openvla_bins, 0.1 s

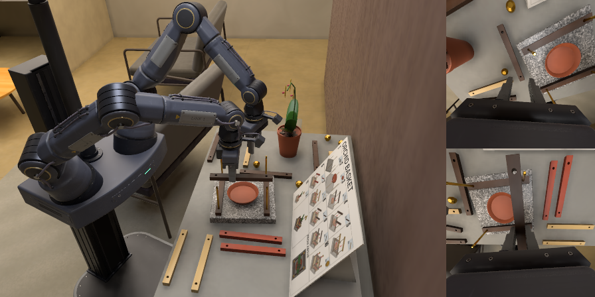R 30 86 1173, 6 80 60, -9 60 -79, 19. L 113 -4 1336, 5 80 59, -59 50 -63, 34. Base. Camera 937, -6 -80 -59

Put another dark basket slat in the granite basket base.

129 129 129 128 128 128 0 128 136 138 127 111 115 79 128 128 128
